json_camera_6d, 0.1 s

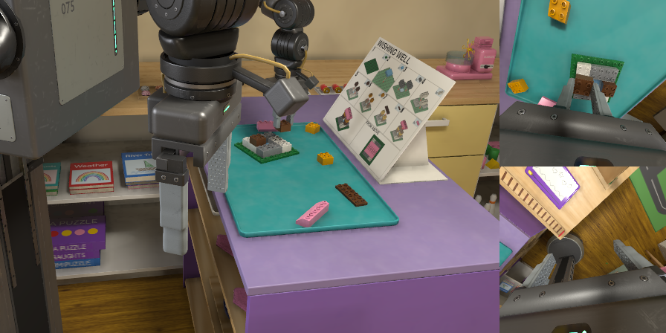R -50 40 556, -5 89 45, -26 42 -87, 110. L 89 -119 1516, -5 89 45, -86 18 -47, 30. Base. Camera 1437, 5 -89 -45
{"right": {"position": [-0.050, 0.040, 0.556], "rotation": [0.963, 0.165, -0.212, -0.264, 0.420, -0.869], "gripper": 0.110}, "left": {"position": [0.089, -0.119, 1.516], "rotation": [0.502, 0.410, -0.761, -0.863, 0.185, -0.470], "gripper": 0.030}, "base": [0.000, 0.000, 0.000]}

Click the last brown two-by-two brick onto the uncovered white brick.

{"right": {"position": [-0.049, 0.040, 0.556], "rotation": [0.963, 0.165, -0.212, -0.263, 0.419, -0.869], "gripper": 0.110}, "left": {"position": [0.076, -0.116, 1.538], "rotation": [0.568, 0.394, -0.722, -0.821, 0.216, -0.528], "gripper": 0.021}, "base": [0.000, 0.000, 0.000]}
